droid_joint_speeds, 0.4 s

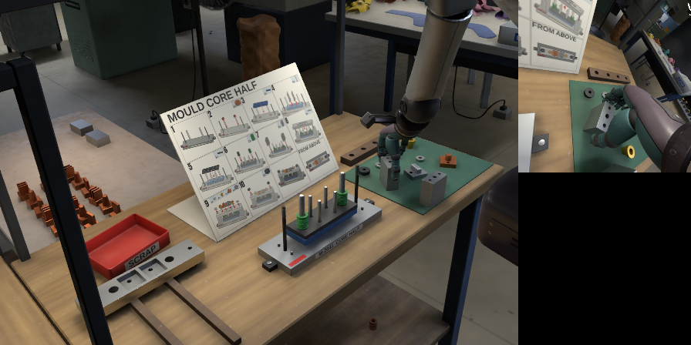R joints 8 68 -7 90 12 -14 3, 617 -136 54, 0 0 -100, 91 -41 0, 68, tips 15 5 125, 21 88 126, 4 88 125, -12 89 121, -27 88 110. Torso joints 880. Base. Camera -212 664 702, 76 -41 -50, -50 -87 -6

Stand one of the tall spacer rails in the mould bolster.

[0.00, 0.00, 0.00, 0.00, 0.00, 0.00, 0.00, 0.37, 0.000, 0.011, -0.001, 0.000, -0.009, 0.001, -0.001, -0.013, -0.001, 0.000, -0.013, 0.000, -0.001, -0.013, 0.003, 0.000, 0.000, 0.000, 0.000]
